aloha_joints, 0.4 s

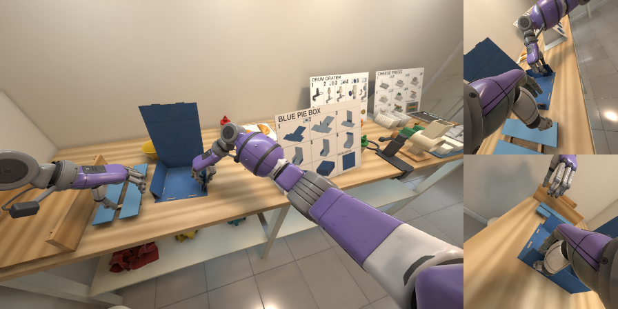R joints 72 15 -42 65 77 -78 -61, 546 -9 39, -1 8 -100, 2 100 8, 7, tips 16 34 124, 20 57 125, 5 57 123, -12 55 121. L joints 60 61 -37 109 88 -66 -27, 464 208 127, 3 -5 -100, -49 87 -6, 60, tips 15 -9 124, 21 -85 125, 4 -84 125, -13 -85 122. Torso joints 471. Base. Camera 148 -20 508, 73 -18 -66, -24 -97 0
[1.043, 1.064, -0.643, 1.910, 1.531, -1.147, -0.473, 0.63, 0.015, -0.009, 0.124, 0.021, -0.085, 0.125, 0.004, -0.084, 0.125, -0.013, -0.085, 0.122, 1.251, 0.257, -0.741, 1.130, 1.339, -1.367, -1.057, 0.08, 0.016, 0.034, 0.124, 0.020, 0.057, 0.125, 0.005, 0.057, 0.123, -0.012, 0.055, 0.121, 0.471, 0.000, 0.000, 0.000]

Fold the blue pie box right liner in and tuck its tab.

[1.041, 1.066, -0.642, 1.910, 1.530, -1.146, -0.466, 0.62, 0.015, -0.010, 0.124, 0.021, -0.085, 0.125, 0.004, -0.084, 0.125, -0.013, -0.085, 0.122, 1.284, 0.224, -0.744, 1.049, 1.343, -1.368, -1.105, 0.00, 0.016, 0.061, 0.113, 0.020, 0.036, 0.115, 0.005, 0.052, 0.121, -0.011, 0.052, 0.119, 0.471, 0.000, 0.000, 0.000]
